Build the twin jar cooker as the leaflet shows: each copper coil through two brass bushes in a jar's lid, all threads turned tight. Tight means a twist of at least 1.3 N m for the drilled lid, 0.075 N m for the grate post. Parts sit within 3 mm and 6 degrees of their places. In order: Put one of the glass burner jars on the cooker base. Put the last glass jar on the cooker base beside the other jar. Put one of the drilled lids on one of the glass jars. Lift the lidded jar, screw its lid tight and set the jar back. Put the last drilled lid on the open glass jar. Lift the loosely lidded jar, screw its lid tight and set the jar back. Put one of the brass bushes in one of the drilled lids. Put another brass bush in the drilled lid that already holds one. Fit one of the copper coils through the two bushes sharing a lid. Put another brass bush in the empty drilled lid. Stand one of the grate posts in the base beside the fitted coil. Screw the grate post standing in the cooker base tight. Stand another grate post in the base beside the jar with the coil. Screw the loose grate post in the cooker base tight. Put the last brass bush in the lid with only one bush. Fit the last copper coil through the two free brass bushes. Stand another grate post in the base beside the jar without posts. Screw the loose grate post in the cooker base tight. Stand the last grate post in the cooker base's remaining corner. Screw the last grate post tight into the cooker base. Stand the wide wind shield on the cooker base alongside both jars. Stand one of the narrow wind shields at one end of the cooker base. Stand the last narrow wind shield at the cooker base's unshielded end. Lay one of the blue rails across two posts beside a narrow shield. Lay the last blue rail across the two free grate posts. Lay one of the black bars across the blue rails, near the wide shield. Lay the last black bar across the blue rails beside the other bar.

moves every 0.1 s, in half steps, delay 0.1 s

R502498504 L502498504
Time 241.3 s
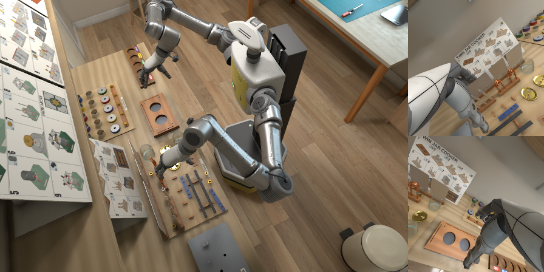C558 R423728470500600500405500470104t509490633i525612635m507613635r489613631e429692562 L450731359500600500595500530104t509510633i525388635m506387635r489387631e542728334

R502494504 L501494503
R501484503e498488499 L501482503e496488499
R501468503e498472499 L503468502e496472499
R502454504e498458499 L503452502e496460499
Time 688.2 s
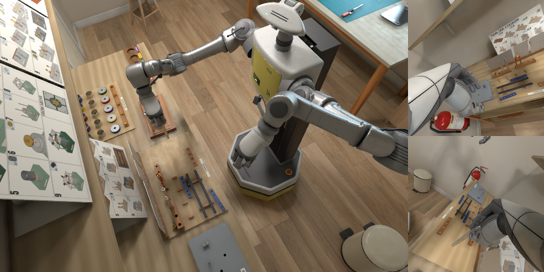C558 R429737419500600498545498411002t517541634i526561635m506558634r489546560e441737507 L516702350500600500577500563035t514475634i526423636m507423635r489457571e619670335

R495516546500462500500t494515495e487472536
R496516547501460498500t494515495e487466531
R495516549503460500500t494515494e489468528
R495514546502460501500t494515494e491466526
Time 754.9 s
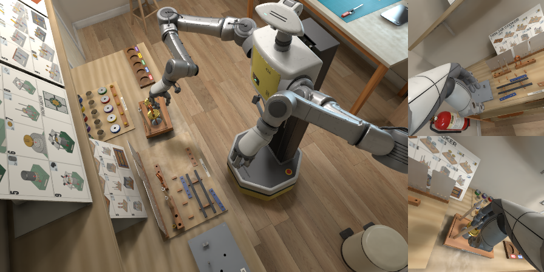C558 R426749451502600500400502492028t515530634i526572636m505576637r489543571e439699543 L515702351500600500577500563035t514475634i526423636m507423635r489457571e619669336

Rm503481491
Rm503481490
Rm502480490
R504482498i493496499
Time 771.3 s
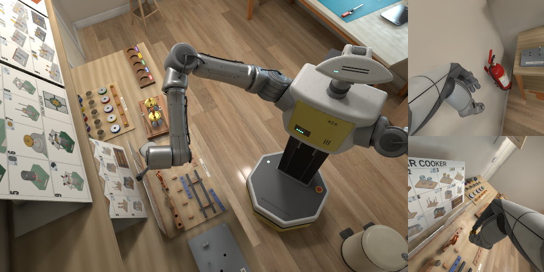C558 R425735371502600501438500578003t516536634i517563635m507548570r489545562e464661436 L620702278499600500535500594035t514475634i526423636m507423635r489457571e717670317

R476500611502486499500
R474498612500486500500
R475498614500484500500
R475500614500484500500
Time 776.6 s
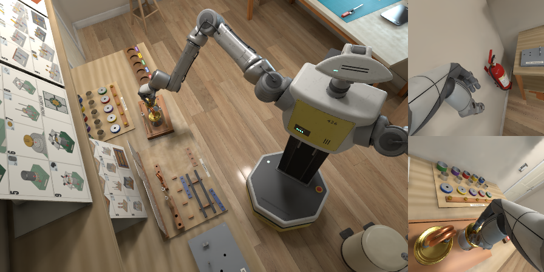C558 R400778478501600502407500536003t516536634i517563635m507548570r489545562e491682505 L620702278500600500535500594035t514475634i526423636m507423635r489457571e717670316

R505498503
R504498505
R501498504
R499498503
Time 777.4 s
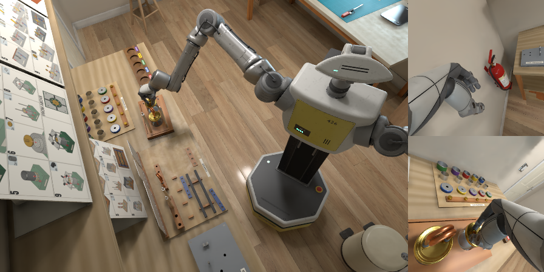C558 R400778478501600502407500536003t516536634i517563635m507548570r489545562e491681505 L620702278500600500535500594035t514475634i526423636m507423635r489457571e717670316

R503500501
hold
Rt502506499r500501500
hold
Rt502505499i501495498
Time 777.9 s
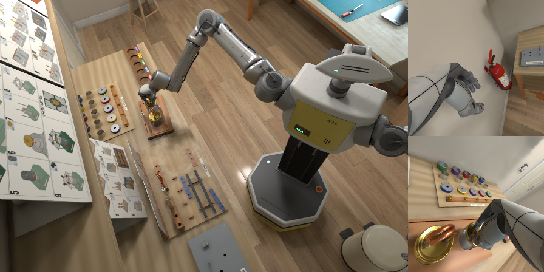C558 R400778478501600502407500536003t516536634i517563635m507548570r489546562e491681505 L620702278500600500535500594035t514475634i526423636m507423635r489457571e717670316

Rt500502499i500498499
Rt500500499i500501500r500499500
Rt500499500
Rt500499500
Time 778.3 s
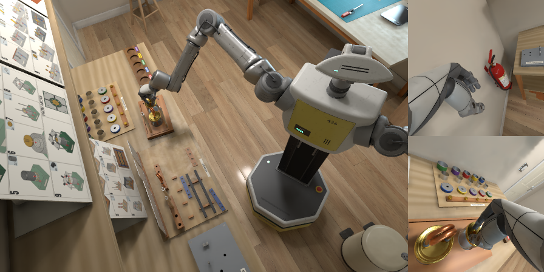C558 R400778478501600502407500536004t516536633i517565636m507548570r489545562e491681505 L620702278500600500535500594035t514475634i526423636m507423635r489457571e717670316

Rt500498500i500501500
R503500501t499496500i499503500
Rt499494501i499505500
Rt499493501i500503500
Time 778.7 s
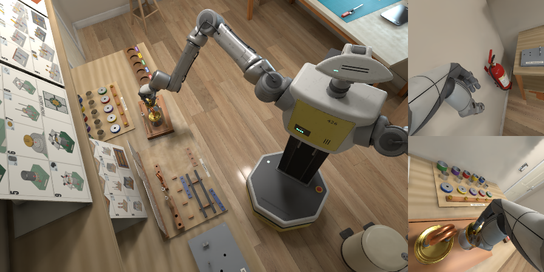C558 R400778478501600502407500536008t516534633i517568636m507548570r489545562e491682505 L620702278500600500535500594035t514475634i526423636m507423635r489457571e717670316

Ri500501500
Rm500500501
Rt500501500i499501500m500500502r500499503
Rt500503500i499502500m500500502
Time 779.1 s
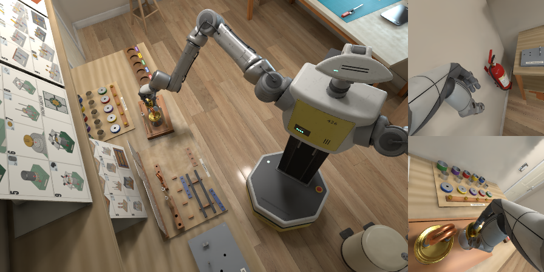C558 R400779478501600502407500536014t515529634i517569636m507548571r489544563e491682505 L620702278500600500535500594035t514475634i526423636m507423635r489457571e717670316

R503488501m500500502r500500502
R503476501
R503458503m500500502r500500502
R504446505m500501504r500499504
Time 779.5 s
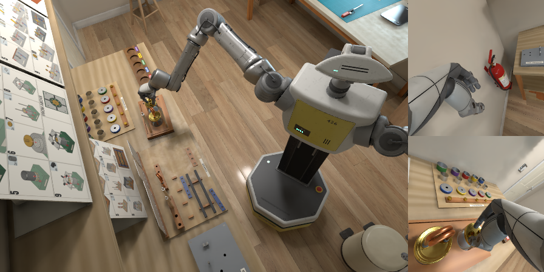C558 R400774478501600502407500536012t515531634i516571636m507547573r489544565e493681506 L620702278500600500535500594035t514475634i526423636m507423635r489457571e717670316

R504446507t500499500i500499500r500499505
R504458505m499501503
R503476503m499500502r500500502
R503490501m500500502
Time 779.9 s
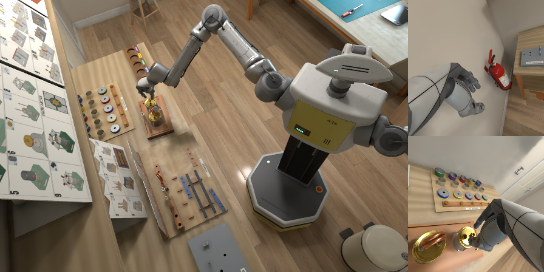C558 R400766479500600502407500536013t515530634i516571636m507548577r489543570e496680508 L620702278500600500535500594035t514475634i526423636m507423635r489457571e717670316

Rm500500502
Rm500500502
hold
Rm500499501
Rm500499501
R503498503
hold
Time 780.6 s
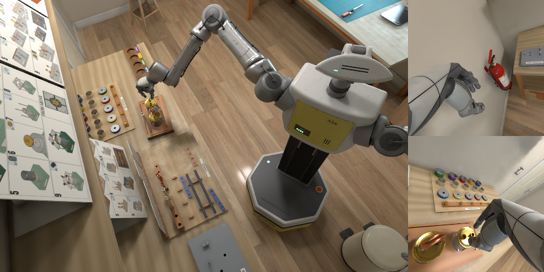C558 R400766479501600502407500536012t515530634i516571636m507547580r489543571e497679509 L620702278500600500535500594035t514475634i526423636m507423635r489457571e717670316

hold
hold
R499478485500490500500t500497500i500503500
R494458470500480500500t499494500i500507500
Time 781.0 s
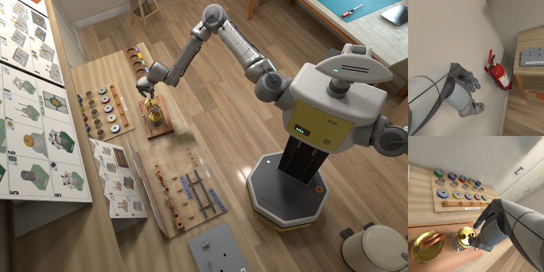C558 R400765479501600502406500534013t515530634i516571636m507547580r489543571e497679509 L620702278500600500535500594035t514475634i526423636m507423635r489457571e717670316

R488436453500470500500t499491500i500509500
R485422444500464500500t498490500i500511500
R483416438500462500500t499490500i500510500
R485418437500460500500
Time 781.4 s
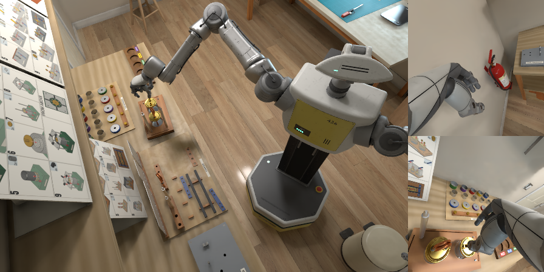C558 R397753469500600502401500514029t513520634i516583636m507547580r489543571e497678509 L620702278500600500535500594035t514475634i526423636m507423635r489457571e717670316

R487430437498460501500
R487440437498460501500
R490452438498460501500e477512489
R493462437500458500500e477510487
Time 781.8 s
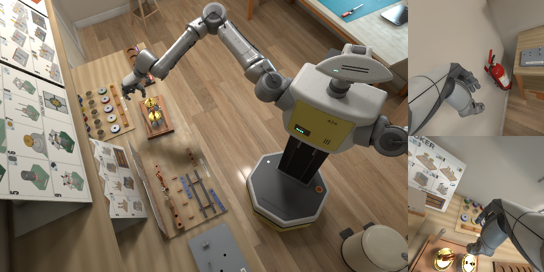C558 R394739456500600502401500486036t513515634i516587636m507547580r489543571e495677507 L620702278500600500535500594035t514475634i526423636m507423635r489457571e717670316

R496472438500458500500
R499482439500460500500
R498488437498460501500
R500494439498460501500
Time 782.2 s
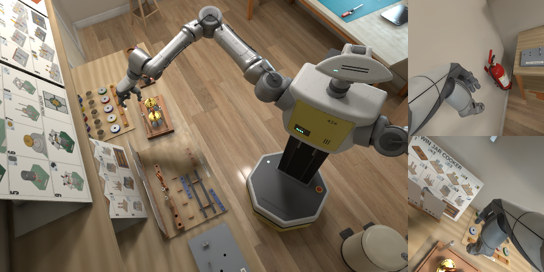C558 R393734442499600502411500454036t513515634i516587636m507547580r489543571e489679502 L620702278500600500535500594035t514475634i526423636m507423635r489457571e717670316

R502496438497460499500
R505498439499460498500
R507498441500460500500
R511496437498460501500
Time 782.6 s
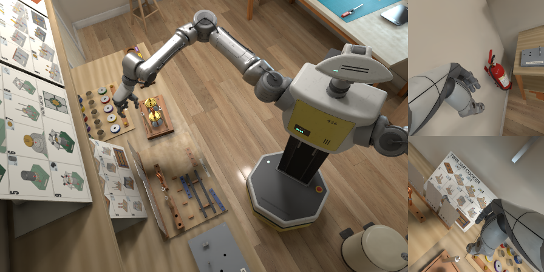C558 R393734429499600501428500431036t513515634i516587636m507547580r489543571e483679497 L620702278500600500535500594035t514475634i526423636m507423635r489457571e717670317

R513496439498460501500
R516496440500460500500
R518496439500460500500
R520498440499460498500
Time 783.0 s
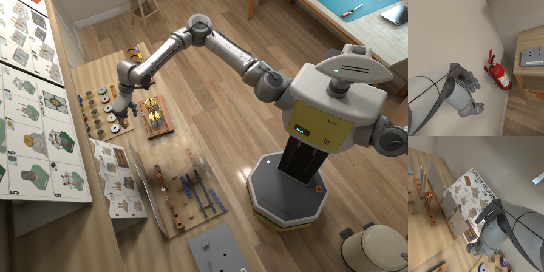C558 R396734416499600501451500413036t513515634i516587636m507547580r489543571e477679490 L620702278500600500535500594035t514475634i526423636m507423635r489457571e717670317

R523498442499460498500
R524498441499460498500
R528498440500460500500
R528498440498460501500
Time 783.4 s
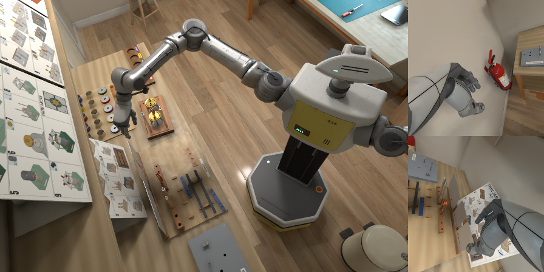C558 R399734405500600501474500403036t513515634i516587636m507547580r489543571e473679485 L620702278500600500535500594035t514475634i526423636m507423635r489457571e717670317

R531502441500460500500
R533506440499460498500
R535516442499460498500
R535522442499460498500e473498446
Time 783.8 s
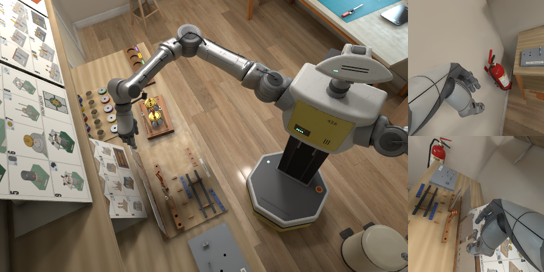C558 R405736392500600500503500400036t513515634i516587636m507547580r489543571e467679476 L620702278500600500535500594035t514475634i526423636m507423635r489457571e717670317

R537532441500460500500e475498443
R541538440500460500500
R544550443500460500500
R546556442499460498500
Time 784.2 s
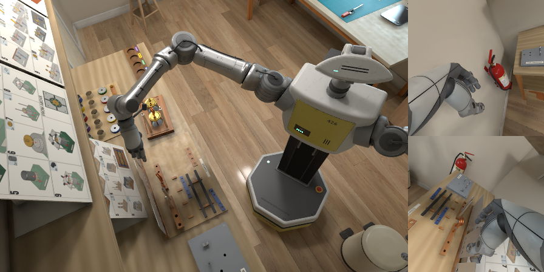C558 R413743380500600500531500405036t513515634i516587636m507547580r489543571e463679466 L620702278500600500535500594035t514475634i526423636m507423635r489457571e717670317

R546562442499460498500
R543560445500462500500
R537550458500470500500
R528534470500478500500
